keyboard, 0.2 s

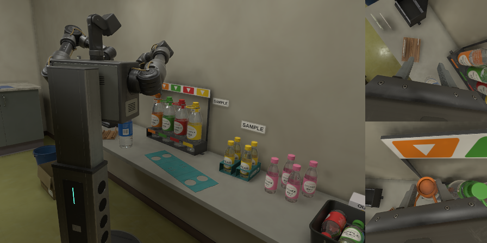R -174 278 1790, 29 80 53, 88 0 -48, 49. L -466 266 1702, 1 88 48, 100 0 -1, 60. Base. Camera 629, 1 27 96, 100 -4 0

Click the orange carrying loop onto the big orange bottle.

R> x10
